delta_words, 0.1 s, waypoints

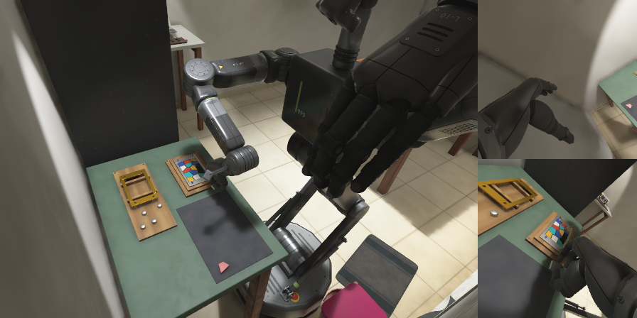R -36 711 685, -2 100 3, -59 -3 81, 6, tips 17 31 107, 18 61 108, 7 44 65, -10 43 57, -22 41 52. L 133 179 229, 0 100 0, 85 0 52, 96, tips 15 12 123, 21 -106 124, 4 -106 125, -13 -107 122, -28 -104 102. Base. Camera 756, 4 65 76, 100 -6 0

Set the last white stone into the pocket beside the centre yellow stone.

R left 22 away 36 cw 29 close 6t499503498i501495498m500500500r500499500l500500500 L right 0 tipaway 0 B500500500
